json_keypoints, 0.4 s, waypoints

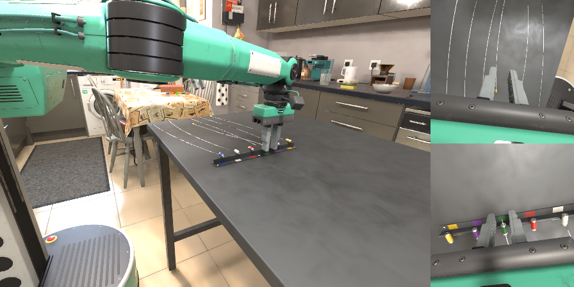R 714 -368 885, -1 0 -100, -99 -10 1, 22. L 612 -24 1017, 15 -49 -86, -96 -29 0, 20. Camera 340 -855 1124, 35 86 -37, 93 -37 2
{"right": {"points": [714.6, -367.2, 1004.8, 734.7, -365.4, 884.7, 692.9, -369.8, 885.0]}, "left": {"points": [594.3, 35.1, 1120.4, 592.6, -29.6, 1017.4, 631.0, -18.1, 1017.3]}}

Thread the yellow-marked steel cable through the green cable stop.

{"right": {"points": [713.2, -366.5, 1005.4, 723.5, -366.2, 885.4, 702.8, -368.4, 885.4]}, "left": {"points": [594.3, 35.3, 1120.4, 592.6, -29.3, 1017.3, 631.0, -17.9, 1017.3]}}
